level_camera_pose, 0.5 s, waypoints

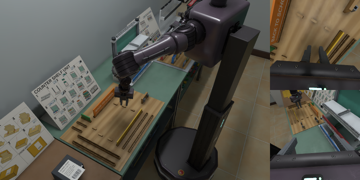R 255 823 1410, -66 54 -52, -62 0 79, 110. L -71 1014 945, -4 100 4, 99 5 -11, 23. Base. Camera 1137, 0 69 72, 100 0 0
R564706603434554448438500579110 L482754486496600504599505489023 B500500500

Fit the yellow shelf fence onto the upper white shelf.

L492765462500600500587500450022
